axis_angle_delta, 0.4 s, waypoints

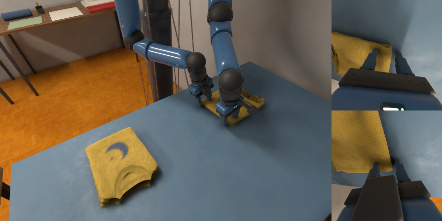R 379 -37 802, 5 26 -96, 1 -97 -26, 46. L 525 -23 803, -1 24 -97, 2 -97 -24, 51. Base. Camera 835 -480 1362, -63 33 -70, 51 86 -5

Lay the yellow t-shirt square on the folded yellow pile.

right position: -0.1 -0.4 0.0; rotation: 1.00 0.02 0.00 1.7; gripper: 4.0
left position: 0.0 -0.5 0.0; rotation: 1.00 0.09 0.02 2.1; gripper: 4.3
base: 0.0 0.0 0.0
